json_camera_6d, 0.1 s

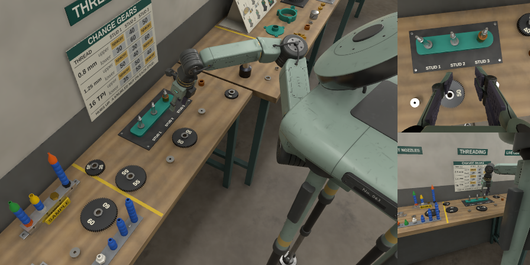R -84 -115 1283, -24 47 85, 61 -60 51, 47. Base. Camera 1015, 0 -65 -76
{"arm": {"position": [-0.084, -0.115, 1.283], "rotation": [-0.753, -0.642, 0.144, 0.612, -0.601, 0.514], "gripper": 0.047}, "base": [0.000, 0.000, 0.000]}

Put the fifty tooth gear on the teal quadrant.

{"arm": {"position": [-0.069, -0.077, 1.256], "rotation": [-0.789, -0.604, 0.112, 0.559, -0.630, 0.539], "gripper": 0.047}, "base": [0.000, 0.000, 0.000]}
